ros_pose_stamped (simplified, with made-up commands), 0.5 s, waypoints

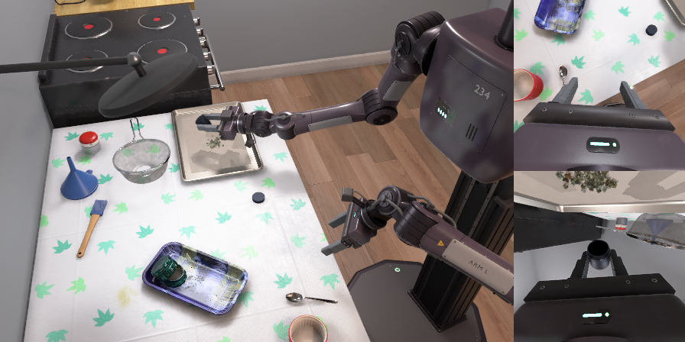R 513 -643 107, 74 -65 -17, 62 76 -17, 38. L 392 -38 134, 46 -41 -79, -67 -74 -1, 80. Camera 849 543 1053, -29 -66 -69, -91 41 -1
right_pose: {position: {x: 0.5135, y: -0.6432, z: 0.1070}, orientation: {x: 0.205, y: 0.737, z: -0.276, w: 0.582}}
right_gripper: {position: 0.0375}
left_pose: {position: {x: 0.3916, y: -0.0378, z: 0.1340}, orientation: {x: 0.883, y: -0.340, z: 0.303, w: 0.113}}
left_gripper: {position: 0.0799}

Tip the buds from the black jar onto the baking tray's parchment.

right_pose: {position: {x: 0.5183, y: -0.6240, z: 0.1132}, orientation: {x: 0.051, y: 0.774, z: -0.357, w: 0.521}}
right_gripper: {position: 0.0278}
left_pose: {position: {x: 0.3916, y: -0.0376, z: 0.1339}, orientation: {x: 0.883, y: -0.340, z: 0.303, w: 0.113}}
